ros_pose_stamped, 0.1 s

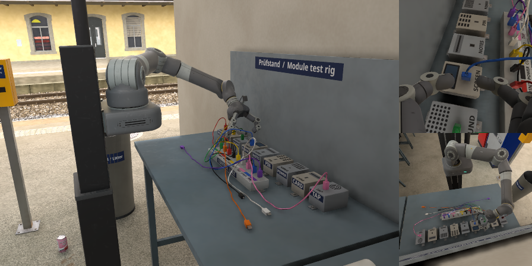R 636 99 119, 10 -75 -65, -99 -10 -3, 34, tips 0 -30 158, 30 124 158, 0 28 160, -30 119 162. Base. Camera -128 -1163 554, 36 89 -28, 93 -38 -3
pose: {position: {x: 0.6360, y: 0.0991, z: 0.1191}, orientation: {x: 0.671, y: -0.612, z: 0.318, w: 0.270}}
gripper: {position: 0.0342}
thumb: {thumb_x: 0.0000, thumb_y: -0.0299, thumb_z: 0.1581}
index: {index_x: 0.0303, index_y: 0.1239, index_z: 0.1576}
middle: {middle_x: 0.0000, middle_y: 0.0276, middle_z: 0.1600}
ring: {ring_x: -0.0303, ring_y: 0.1192, ring_z: 0.1619}
base: {forward: 0.0000, left: 0.0000, turn_left: 0.000}

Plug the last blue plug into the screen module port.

pose: {position: {x: 0.6354, y: 0.1093, z: 0.1469}, orientation: {x: 0.667, y: -0.650, z: 0.316, w: 0.182}}
gripper: {position: 0.0328}
thumb: {thumb_x: 0.0000, thumb_y: -0.0294, thumb_z: 0.1582}
index: {index_x: 0.0303, index_y: 0.1246, index_z: 0.1569}
middle: {middle_x: 0.0000, middle_y: 0.0275, middle_z: 0.1602}
ring: {ring_x: -0.0303, ring_y: 0.1240, ring_z: 0.1574}
base: {forward: -0.0002, left: 0.0000, turn_left: 0.000}
